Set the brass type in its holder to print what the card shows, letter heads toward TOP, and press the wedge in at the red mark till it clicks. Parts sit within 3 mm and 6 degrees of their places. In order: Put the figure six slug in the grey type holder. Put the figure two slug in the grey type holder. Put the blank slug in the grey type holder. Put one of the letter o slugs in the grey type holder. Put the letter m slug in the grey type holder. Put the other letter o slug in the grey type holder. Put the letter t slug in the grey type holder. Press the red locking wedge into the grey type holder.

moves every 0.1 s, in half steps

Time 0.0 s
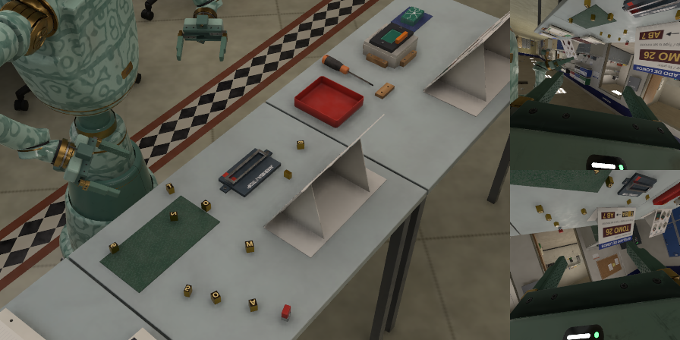C546 R415813545589546497509489599110e344724518 L456807652493524403600498492110e422787766

L500500500500500500497
R504496510497494497500 L502502501501502492500
R513492527492484493494 L504504502502504479493
R525486551484468485500 L509506504505510461500
R534478576475452477495 L515512506509514441492
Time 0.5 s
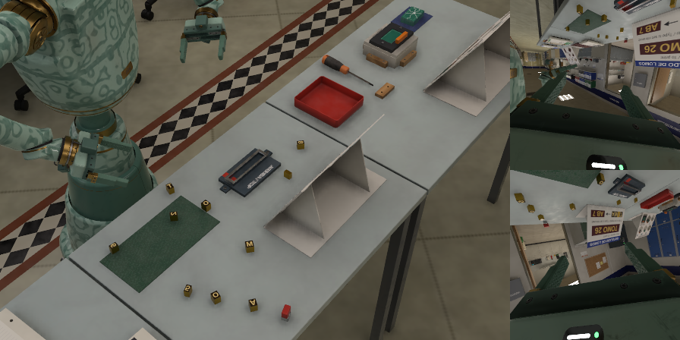C546 R418811552592539509492497600100e343727518 L457808652493528404597478487092e422787766

R535472590466442471500 L522516509512518429500
R528470589462442467495 L523516512511518425492
R520474584457444463500 L527518513514520424500
R515476575451448461496 L531520515516520422492e500506496
R512482565447454459500 L536520517520520424500e502504494
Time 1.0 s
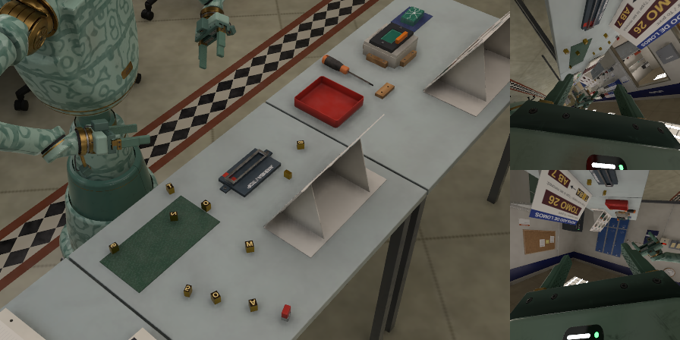C546 R425804574588521542453543577091e339739518 L464813656501542409557425466076e423788765

R510488556446458458495 L537520520521520427492e503500497
R510494545443464460500 L542518524523520427500e506496500
R512502533439470460493 L545518527527522429492e507496503
R522512515436478465500 L546516530530522430500
R532522496433488468493 L549516533532522431491
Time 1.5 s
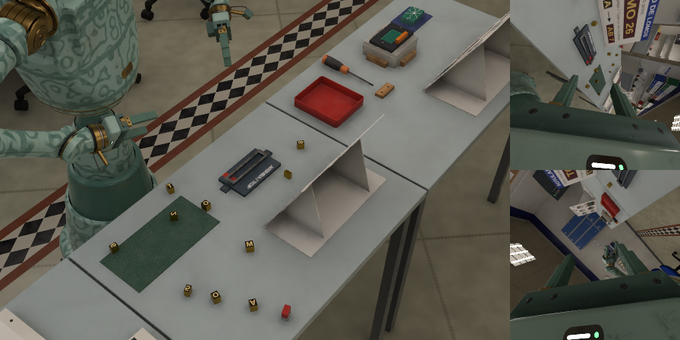C546 R429805582581520555461588527072e336750520 L476818662516557420493419441051e424787765

R538526475431496474500 L550514536533522436500
R539530458432502481500 L550512537534520438500
R537530450438506488492 L547510539533518444491
R526526446445508493500e423612572 L540506536531516454500
R514524439452510496500e430608582 L534504533528514462500
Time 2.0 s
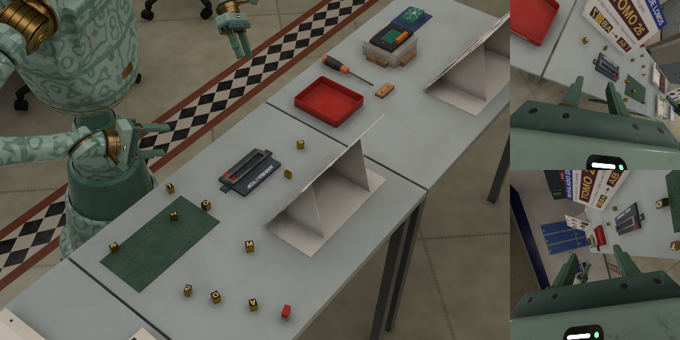C546 R438812571586535538473593475064e328768528 L488821672534567433448454428042e426784767

R512526427452512500492e456584571 L532502532528512464500
R509532409444514505500e474566559 L540502540533514462500
R499538385435520510493 L544502546540514460500
R479540371432522518500 L537502541535512467500
R462538370436522524494 L522498526522508477500
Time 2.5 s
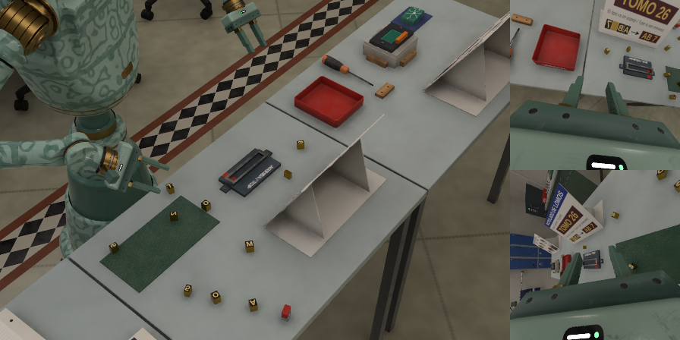C546 R437822543584554502460565435043e320782542 L498821682549571449430496428042e428780768

R445538374445522529500 L510498513511504489500
R431538383452522534500 L503500503
R416536393459520537500
R407534404465518538500 L498500499500500500500
R404530418472516538500
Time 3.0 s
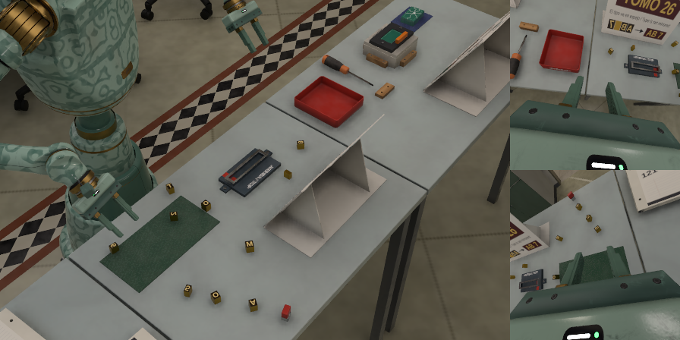C546 R416831515561571465435520426043e313780545 L498821683550571450429500429042e428780769

R406526434477514536500
R427518455484512528500
R456512476492508519500
R479506489496504509500
hold
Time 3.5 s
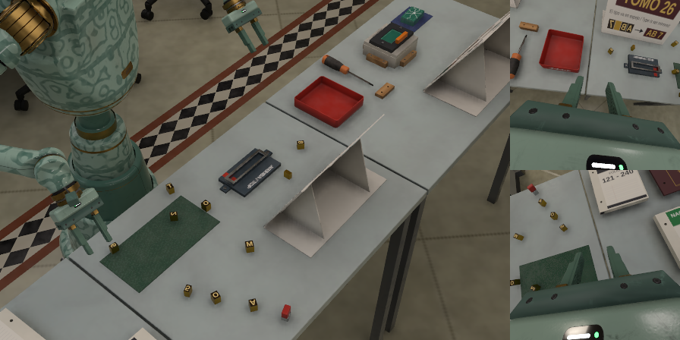C546 R402835506545577454428500430043e309777547 L498821683550571450430500429042e428780769

hold
hold
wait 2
B501506497
B502518491
B504530485
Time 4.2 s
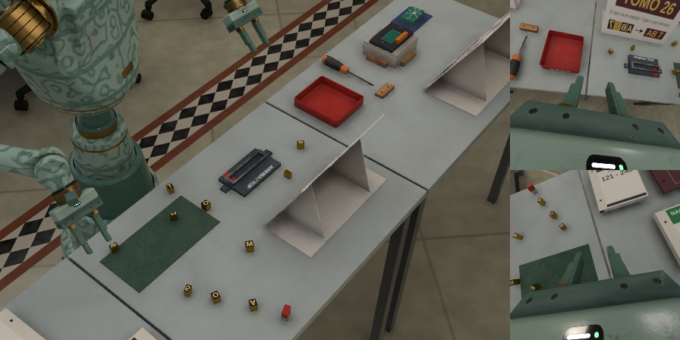C546 R401835508544577454428500431043e309777550 L500821683550571450429500430042e431780771

R503494508 B505539480
B506545477
B506546477
B505541480
B504532484
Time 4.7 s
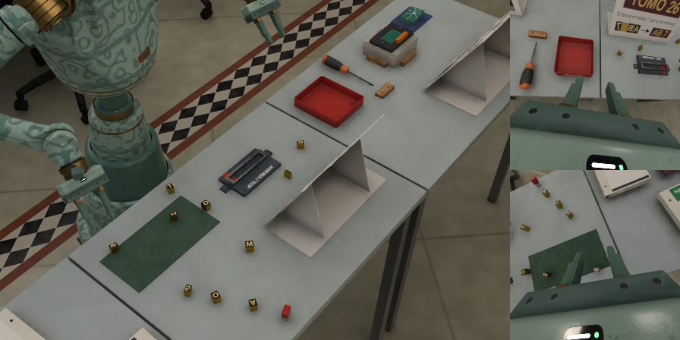C546 R401834526540577450423500437043e312777574 L513821694545571446424500435042e450780785

B502520489
hold
hold
hold
hold
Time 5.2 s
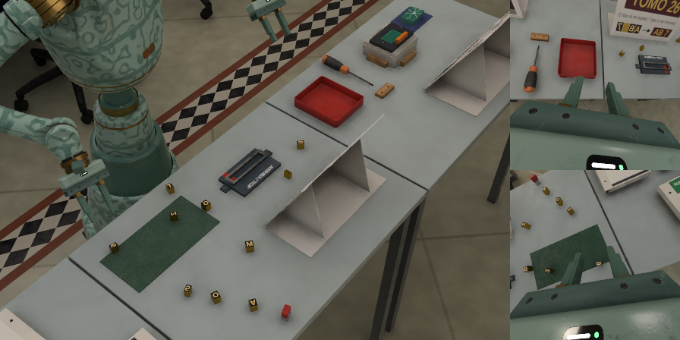C546 R401835530540577450421500438043e313777580 L515821695545571445422500437042e455780788

hold
hold
hold
hold
hold
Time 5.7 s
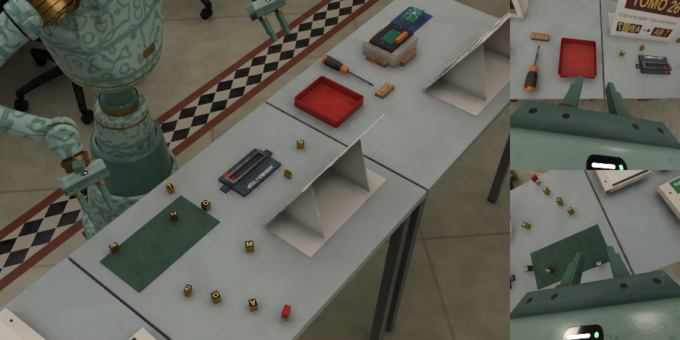C546 R401835530540577450421500438043e313777580 L515821696544571445422500437042e455780788

hold
R500502500 L500502500
R500512500e502530516 L500512500e507502503
R500528500e505558526 L500528500e513510505
R500542500e506572528 L500544500e513522505
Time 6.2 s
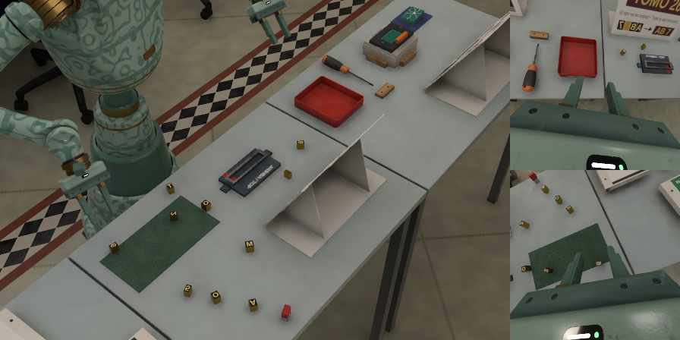C546 R401838530539577450421500438043e313783583 L515824696544571445422500437042e456781789

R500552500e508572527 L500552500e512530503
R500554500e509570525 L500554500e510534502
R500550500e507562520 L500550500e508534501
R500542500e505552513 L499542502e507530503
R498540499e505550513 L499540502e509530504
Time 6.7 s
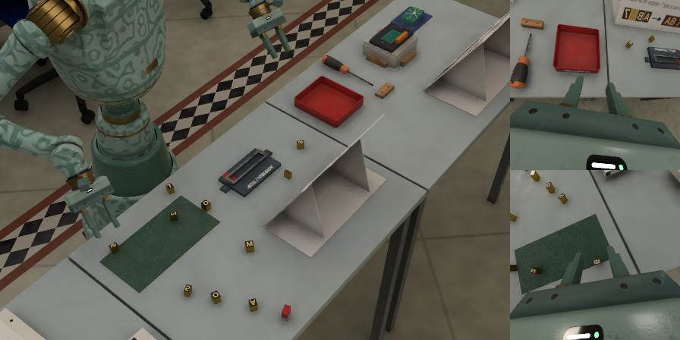C546 R401851530540577450421500438043e315799589 L515838696545571445422500437042e458789790

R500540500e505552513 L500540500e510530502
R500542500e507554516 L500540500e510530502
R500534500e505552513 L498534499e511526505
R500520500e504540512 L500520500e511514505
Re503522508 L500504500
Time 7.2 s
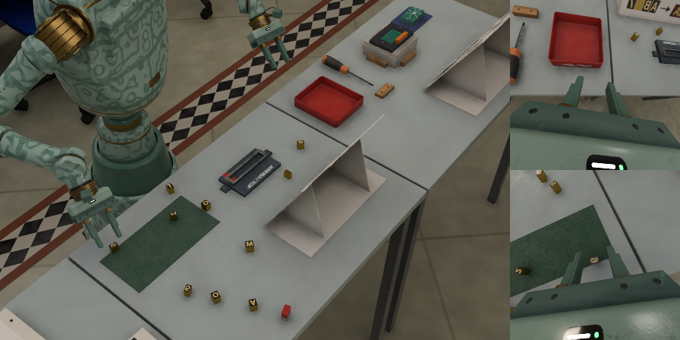C546 R401860530540577450421500438043e316812592 L515847696545571445422500437042e461796791

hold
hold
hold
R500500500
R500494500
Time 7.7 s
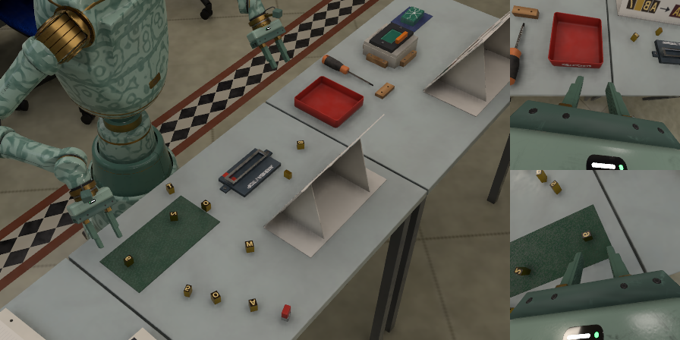C546 R401860530540577450421500438043e316813592 L515846696545571445422500437042e461796791

R499486502
R510482491500498500500
R535488471498496499500
R549500459498494499500
R541520469
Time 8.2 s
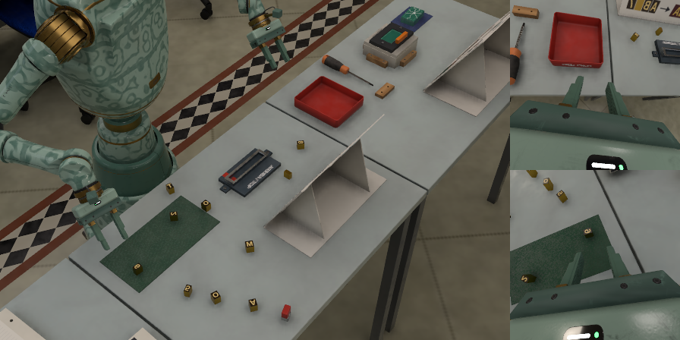C546 R407858525541576450423500436043e320813585 L515847696545571445422500437042e461796791

R524528484
R511524494
R503512497
R500506500
hold
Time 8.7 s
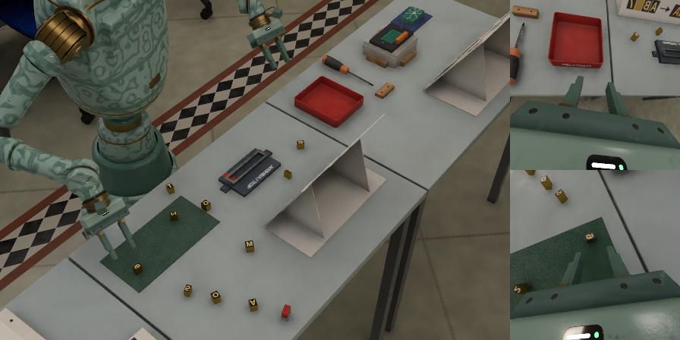C546 R410863523541576450423500436043e324816583 L515846696544571445422500437042e461796791

hold
R500498500
R501492498
R503478497
R518474482499498497500
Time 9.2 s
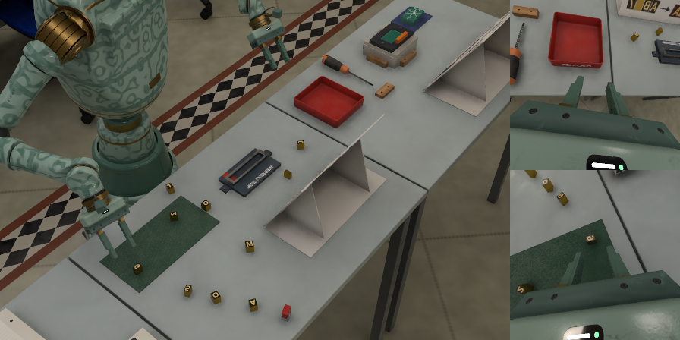C546 R411860522542576450423500436043e324815583 L515846696545571445422500437042e461796791

R551484449497494497500
R572498430497492497500
R569508431
R551512449498496499500
R528514475
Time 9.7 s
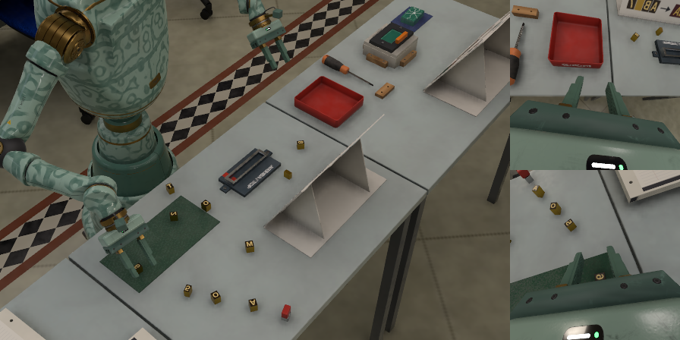C546 R426861507545574451427500432043e338815569 L515847695544571445422500437042e461796791

R510512491
hold
R501502498
hold
hold
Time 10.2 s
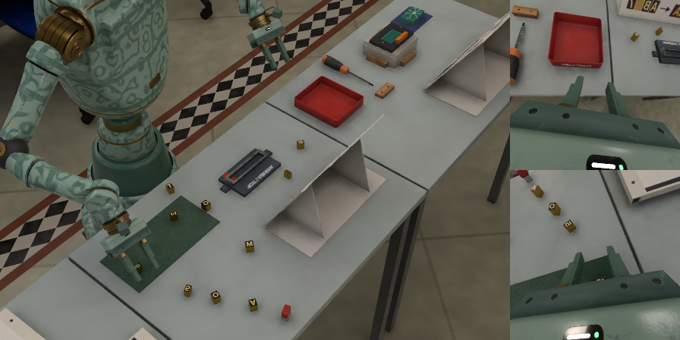C546 R427863506545574451427500432043e340815569 L515847696544571445422500437042e461796791

R499488502
R502474501500498500500
R516456498498490499500
R536446495498478499500
R570462492501460498500
